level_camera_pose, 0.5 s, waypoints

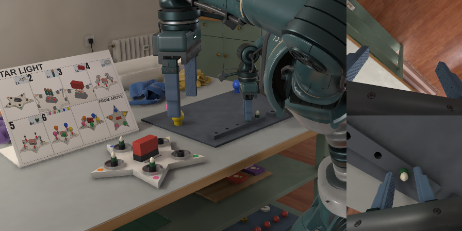R 224 519 1505, 0 100 0, 1 0 100, 32. L 5 234 777, 0 100 0, -26 0 -97, 110. Base. Camera 562, -2 32 95, 100 5 0
R556630626500600500501500600032 L501558444500600500474500403110 B500500500

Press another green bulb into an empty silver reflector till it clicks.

R556632626500600500501500600032
